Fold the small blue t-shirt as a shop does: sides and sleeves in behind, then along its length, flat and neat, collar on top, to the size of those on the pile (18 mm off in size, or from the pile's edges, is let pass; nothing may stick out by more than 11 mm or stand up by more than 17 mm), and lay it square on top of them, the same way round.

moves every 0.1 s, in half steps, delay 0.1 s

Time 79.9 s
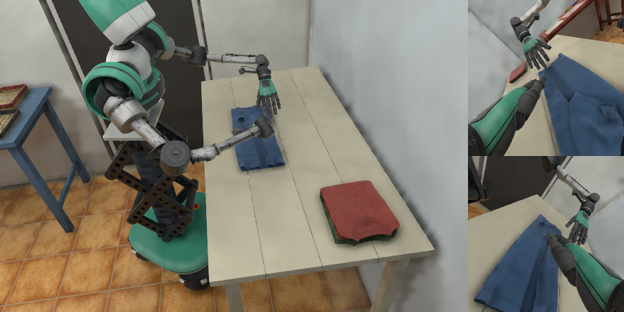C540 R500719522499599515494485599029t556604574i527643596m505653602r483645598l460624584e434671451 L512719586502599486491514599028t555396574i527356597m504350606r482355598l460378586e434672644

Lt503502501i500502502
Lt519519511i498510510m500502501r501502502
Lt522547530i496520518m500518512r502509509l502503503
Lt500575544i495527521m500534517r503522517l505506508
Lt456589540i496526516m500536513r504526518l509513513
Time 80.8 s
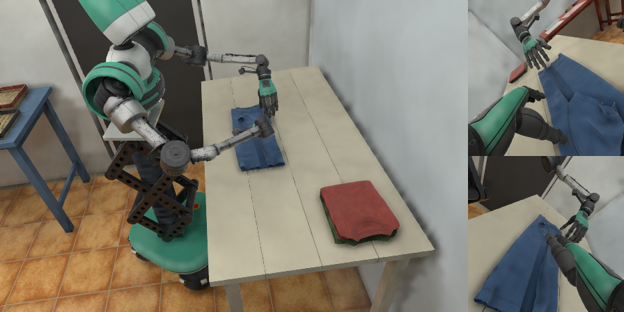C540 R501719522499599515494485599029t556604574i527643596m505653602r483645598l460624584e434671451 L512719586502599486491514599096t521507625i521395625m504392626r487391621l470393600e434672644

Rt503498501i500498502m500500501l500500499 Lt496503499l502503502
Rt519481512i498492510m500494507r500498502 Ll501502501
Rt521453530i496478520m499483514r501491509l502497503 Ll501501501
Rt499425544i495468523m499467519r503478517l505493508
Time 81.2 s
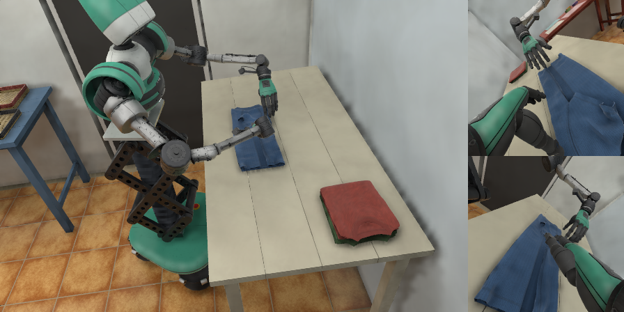C540 R501719522498599514494486599035t568594580i526639602m505649606r483644599l460622586e434670452 L512719586502599486491514599096t515512623i521395624m504393626r488393621l472396602e434672644

Rt456411539i497476516m499469515r504474518l509486513
Rt446430521i498487507m500476509r504474514l509486512 Ll500499500
Rt458463505i499492503m500485503r502484507l506490507
Rt482481497r501490503l503495503
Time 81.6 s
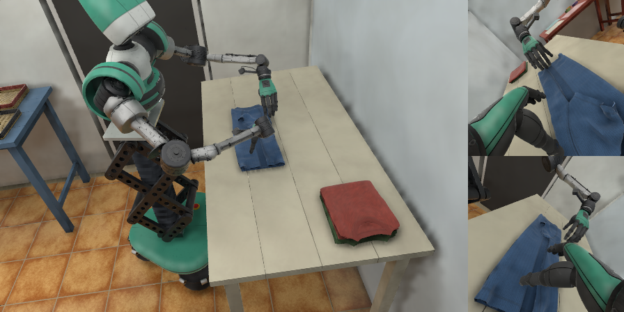C540 R501719522498599514494486599096t530499626i521610622m504613625r487613620l470607600e434670452 L512719586502599486491514599096t515512623i521395624m504393626r488393621l472396603e434672644

Rt490492497i500497501l501498501
Rt494495498l501498502
hold
hold
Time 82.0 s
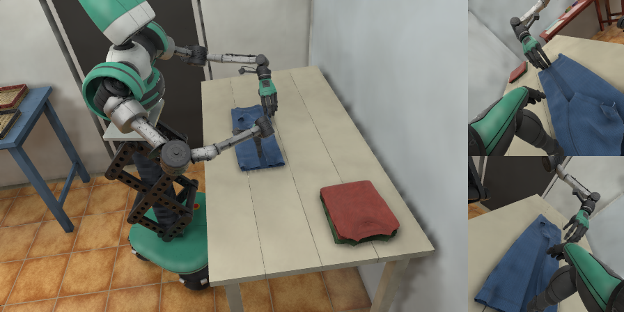C540 R501719522498599514494486599096t517488623i521606624m504607625r488607621l472604602e434670452 L512719586502599486491514599096t515512623i521395624m504393626r488393621l472397603e434672644

Rl500501499
Rl500502499
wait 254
R500498500
L500498500
R500496500e501504496 Le503502503
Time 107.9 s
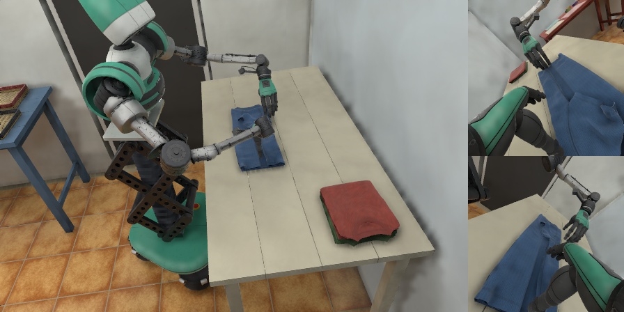C540 R501719522498599514494486599096t515488623i521606624m504607625r488607621l472605602e434670452 L512719586502599486491514599096t515512623i521395624m504393626r488393621l472397603e434672644

Re502510493 Le504508507
Re503518491 L500498500e505516509
Re505520488 Le506520511
Re507524487 Le506524513
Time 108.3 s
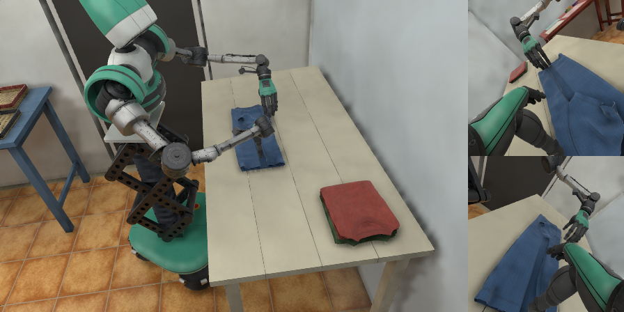C540 R501719522499599514494486599096t515488623i521606624m504607625r488607621l472605602e435673450 L512719586502599486491514599096t515512623i521395624m504393626r488393621l472397603e435675646

Re508528487 Le506528513
R500496500e508532487 L501496502e508532512
Re510534486 Le508532512
Re510534486 Le511532513
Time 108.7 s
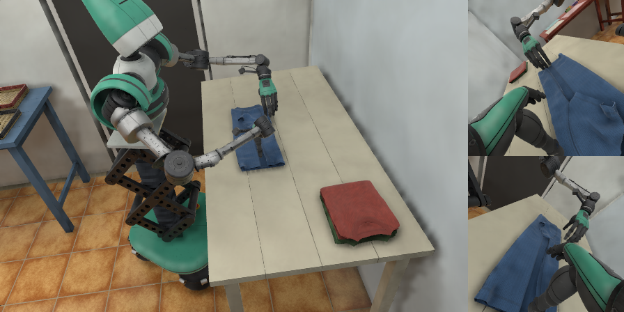C540 R501719522498599514494486599096t515488623i521606624m504607625r488607621l472605602e436678448 L512719586502599486491514599096t515512623i521395624m504393626r488393621l472397603e435679648

Re512534486 Le510534512
Re513534488 Le512534511
R501498502e512532490 L500498500e511532509
Re512530492 Le511528507
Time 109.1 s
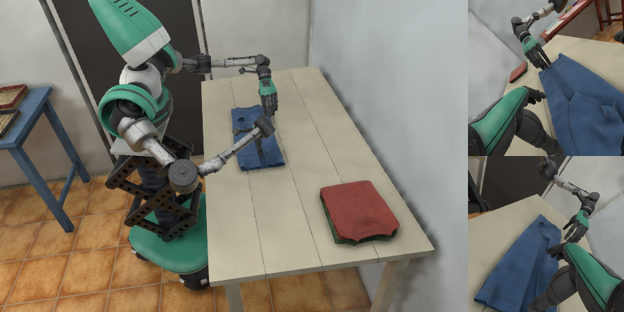C540 R501719522499599514494486599096t515488623i521606624m504607625r488607621l472605602e438685445 L512719587502599486491514599096t515512623i521395624m504393626r488393621l472397603e437686651

R500500500e510526493 L500500500e511524507
Re508522493 L500502500e508520506
Le507516502
R500500500 L500500500
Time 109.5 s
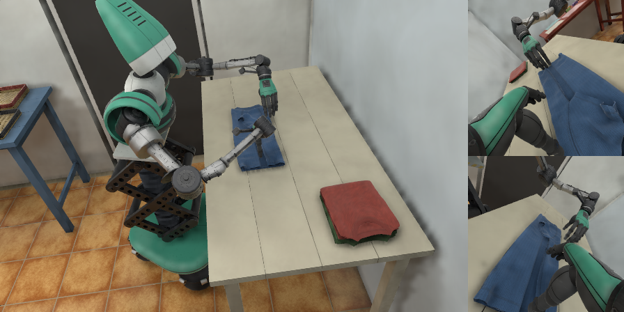C540 R501719522499599514494486599096t515488623i521606624m504607625r488607621l472605602e441691444 L512719586502599486491514599096t515512623i521395624m504393626r488393621l472397603e439692652

hold
hold
R498502501
hold
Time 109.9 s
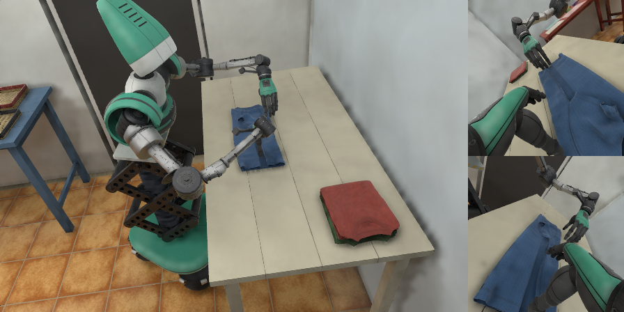C540 R501719522499599514494486599096t515488623i521606624m504607625r488607621l472605602e441692443 L512719587502599486491514599096t515512623i521395624m504393626r488393621l472397603e439693652

hold
hold
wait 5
R496500499t500510502i500491502m500495501r500496500l500497502 L500500492t500496501i500504501m500504499r500504500l500504502
R492500496t500515502i500485502m500489501r500490500l500493504 L499500484t500491501i500509501m500510499r500510500l500508504
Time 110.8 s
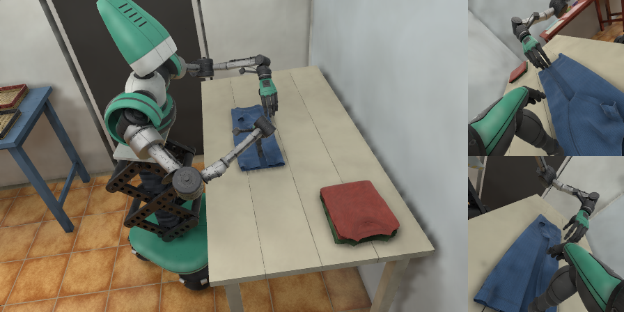C540 R501719522498599514494486599096t515488623i521606624m504607625r488607621l472604602e441692443 L512719586502599486491514599096t515512623i521395624m504394626r488393621l472397603e439693652

R484500490t500516501i500485501m500488500r500488500l500491504 L501498470t500488501i500513501m500511500r500512500l500511505
R479500488498498501500t500512500i500489500m500489500r500488500l501491504 L502498460503500501500t500487500i500512500m500513500r500512500l500512503
R472500486497498499500t500511500i500490500m500489500r500488500l501492503 L502500447t500488500i500511499m500513500r500512500l500512502
R469502482497498499500t500513500i500489500m500488500r500488500l500491502 L504500440502500499500t500487500i500511500m500512500r500512500l500511500
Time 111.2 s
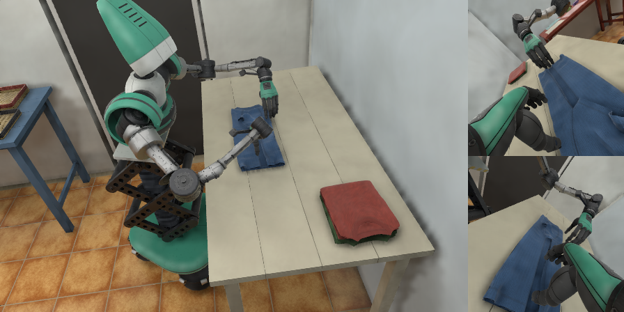C540 R497719520499599513493487599069t515506624i521588626m504592625r488592621l472594607e439692441 L512719580501599487491513599073t515497624i521410626m504408625r488408621l473413610e442694650

R469502480496500499500t500514500i500489500m500488500r500488500l500488501 L503500434502500499500t500486500i500512500m500512500r500512500
R469502480t500511500i500489500m500488500r500488500l500486500 L504500432t500488500i500512500m500512500r500512500l500507499
R469504482496498501500t500503500i500494500m500488500r500489500l500488500 L504500432502500499500t500490500i500510500m500511500r500511500l500504500
R472504486t500502500i500495500m500495500r500495500l500494500 L504500434504500501500t500498500i500505500m500505500r500505500l500504500
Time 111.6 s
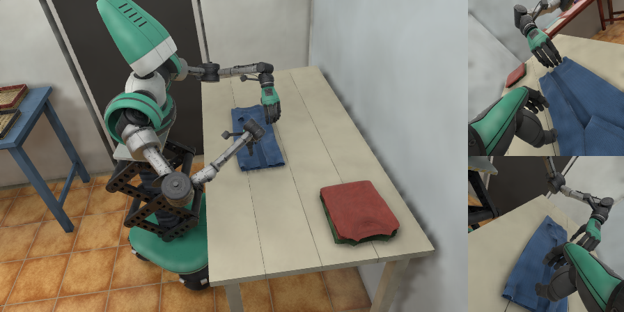C540 R491720516499599511493489599039t515521625i521574626m504577626r488576621l472578609e434691437 L513719566501599488491512599042t515482624i521425625m504424625r488424622l473424609e447695643

R477504486496498499500t500499500r500496500l500497500 L503500436t500498500i500503500m500504500r500504500
R479504488496498499500t500507498i500494499m500499499 L503502436502500499500t500501500m501500500
R482504489t500501500i500499500m500497500 L504502438502500499500t500493499i500505499m500502500
R487504492496498501500t500505499i500498499m500498499 L504500438502500499500t500498500i500501500m500501500
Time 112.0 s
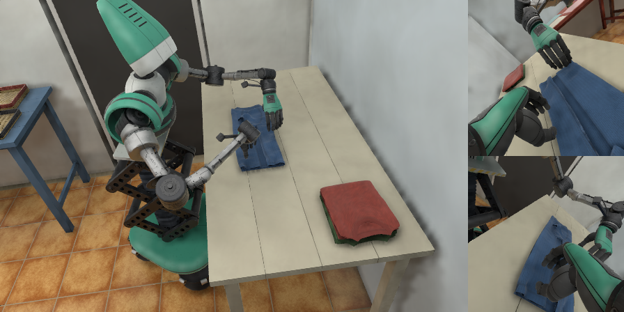C540 R485721513499600508491492599030t515525624i521568625m504572625r488571621l472573609e429689433 L514720551500600491491509599034t515479624i521430625m504429625r488429621l473426609e454696632

R491504492t500499501i500502500m500499500 L504500438502500499500t500495500i500502500m500502500
R494506495497500499500 L504502440502500499500t500501500i500498500m500501500e526494463
R497506497497500499500 L505502442504500499500m500499500
R499508496 L504502444i500498500m500499500
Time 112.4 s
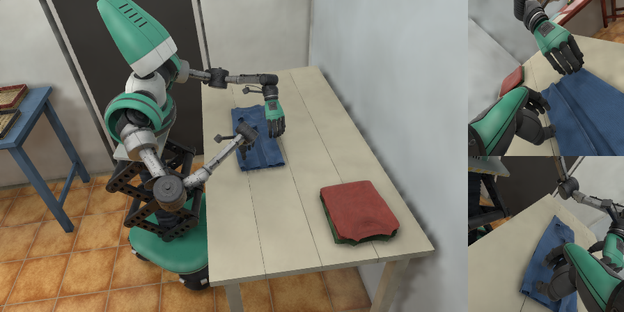C540 R484722512500600506491494599031t515524625i521570625m504571625r488571621l472573609e428689432 L515720540500600493491507599030t515476624i521431625m504430625r488429621l473427609e458695625

R499506496 L504500444502500499500
R499510496498500501500 L504504444
R499510498 L504508444502500499500
R499510498 L505512448
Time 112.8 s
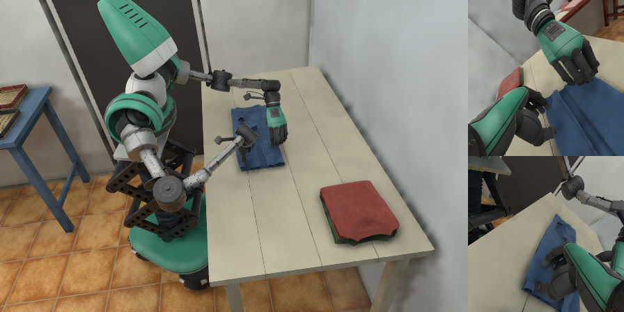C540 R484724511499600504490496599032t515524625i521570625m504571625r488571621l472573609e428690432 L516721528500600494491506599033t515477624i521430625m504429625r488429621l473427609e462694616

R499512498 L504518453502498499500
R499510498497500499500 L503520455502498499500
R500510500 L503520461502500499500
R498508501 L503518468502500499500
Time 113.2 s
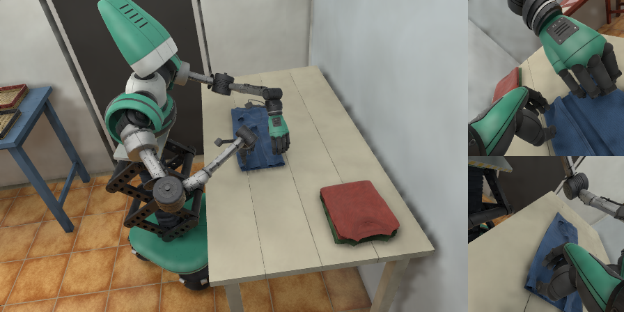C540 R484726511500600503490497599032t515524625i521570625m504571625r488571621l472573609e428690432 L517725518500600496490504599033t515477624i521430625m504429625r488429621l473427609e464694607

R498506501 L502514479
L500508487
L500502494
R500500500
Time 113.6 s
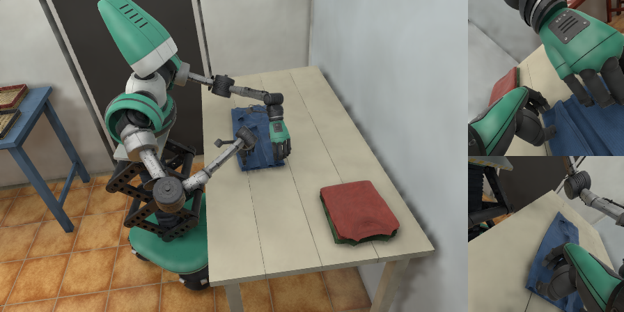C540 R484727511500600503490497599032t515524625i521570625m504571625r488571621l472573609e427691432 L517727514500600497490503599033t515477624i521430625m504429625r488429621l473427609e464694602

hold
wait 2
R498504501 L501502502
R499508503 L501508502
R501512502 L501512502
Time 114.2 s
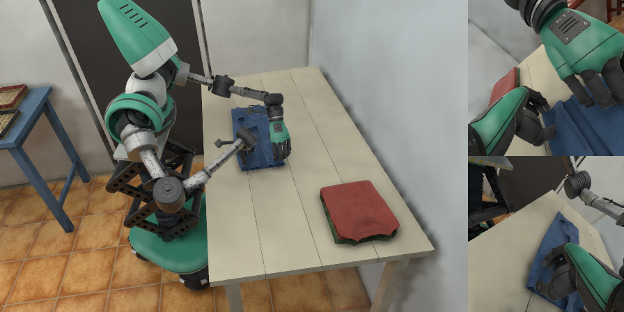C540 R484728511500600503490497599032t515524625i521570625m504571625r488571621l472573609e427691432 L518728514500600497490503599033t515477624i521430625m504429625r488429621l473427609e464694602

R501514502 L501514502
R500516500 L501516502
R499516503 L501516502
R501516502 L501516502
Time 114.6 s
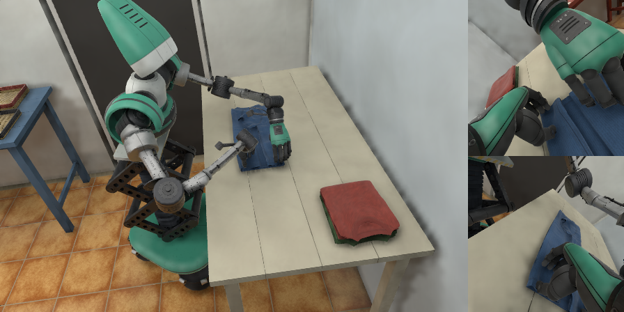C540 R484731511500600503490497599032t515524625i521570625m504571625r488571621l472573609e427692432 L518731514500600497490503599033t515477624i521430625m504429625r488429621l473427609e464695602

R501514502 L501516502r500501500l500502500
R501512502 L501514502t500495500i500502500m500501500r500505500l500506500
R498510501 L503508501t500491498i500504499m500502499
R498506501 L501506502t500491498i500505499m500503499
